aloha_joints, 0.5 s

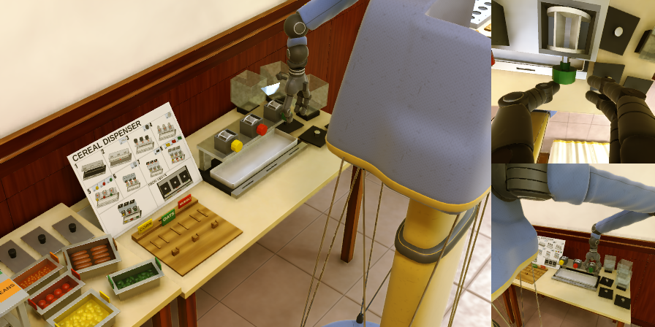R joints 80 54 -115 109 -61 -17 -130, 611 -364 179, 0 -3 -100, 4 -100 3, 48, tips 0 -36 177, 15 34 178, -15 35 178. Torso joints 946. Base. Camera -559 1402 1522, 50 -62 -60, -78 -63 1
[1.395, 0.940, -2.009, 1.898, -1.071, -0.298, -2.265, 0.31, 0.000, -0.036, 0.177, 0.015, 0.034, 0.178, -0.015, 0.035, 0.178, 0.946, 0.000, 0.000, 0.000]

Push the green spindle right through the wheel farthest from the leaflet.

[1.395, 0.955, -2.004, 1.873, -1.068, -0.282, -2.302, 0.32, 0.000, -0.036, 0.177, 0.015, 0.034, 0.178, -0.015, 0.035, 0.178, 0.947, 0.000, 0.000, 0.000]
